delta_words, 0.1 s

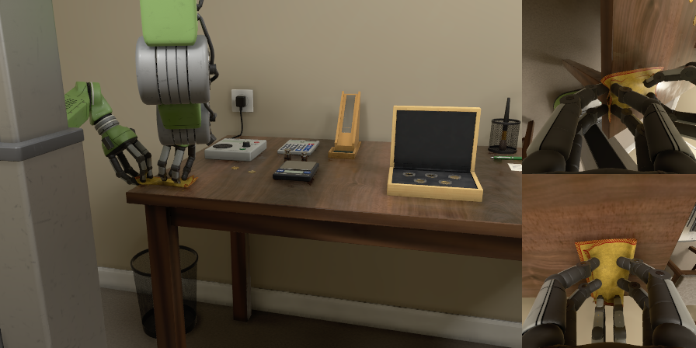R -228 343 1189, -23 97 7, -28 0 -96, 23, tips 18 -20 147, 18 19 146, -18 20 147, -18 -20 146. L -319 354 1219, 54 83 -16, 79 -56 -24, 0, tips 18 9 148, 18 -7 148, -18 -8 147, -18 9 147. Camera 1113, 0 28 96, 100 2 0

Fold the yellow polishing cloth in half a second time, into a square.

R down 1 tipaway 0 open 3t500500501i500504501m500500500r500499501 L right 0 tipaway 0 close 1t500496498i500506498m500505500r500494500
